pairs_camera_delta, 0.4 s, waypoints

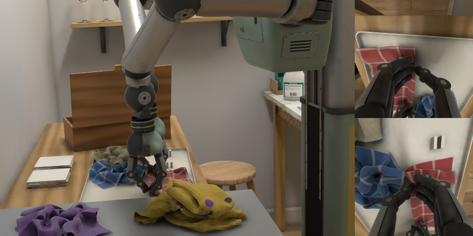R -72 139 1592, 7 97 22, 100 -8 1, 0, tips 0 -6 147, 23 10 147, 0 11 147, -23 10 147. L -72 174 1434, 8 97 21, -100 9 -1, 0, tips 0 10 145, 23 -10 147, 0 -6 145, -23 -10 147. Base. Camera 511, -5 -98 -22

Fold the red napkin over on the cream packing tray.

R: position x=-4 y=+10 z=+2 rotation rx=+0.0 ry=+0.0 rz=+0.0 thumb thumb_x=+0 thumb_y=+5 thumb_z=-2 index index_x=+0 index_y=+1 index_z=+0 middle middle_x=+0 middle_y=-7 middle_z=-3 ring ring_x=+0 ring_y=+0 ring_z=+0 | L: position x=-10 y=+10 z=+2 rotation rx=+0.4 ry=+0.7 rz=+0.7 thumb thumb_x=+0 thumb_y=-1 thumb_z=+0 index index_x=+0 index_y=-1 index_z=+0 middle middle_x=+0 middle_y=+1 middle_z=-1 ring ring_x=+0 ring_y=-1 ring_z=+0 | base forward=+0 left=+0 turn_left=+0.0
